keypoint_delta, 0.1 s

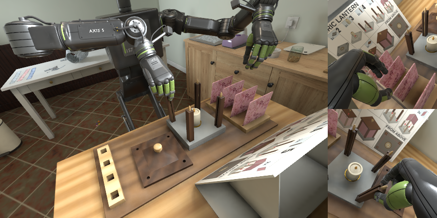R -21 282 462, 7 99 10, 48 6 -88, 3, tips 15 36 124, 15 62 125, 7 45 63, -10 42 56, -22 41 51. L 280 242 562, -23 97 0, 4 1 100, 30, tips 15 -25 124, 24 -69 125, 6 -69 125, -10 -40 66, -21 -39 59. Base. Camera 1277, -7 59 81, 99 12 0

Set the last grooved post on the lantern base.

R508504525494504473490501481t504532485i507468484m500500500r500500500l500500500 L501500501500500504499500495t500500500i500500500m500500500r500500500l500500499 B500500500
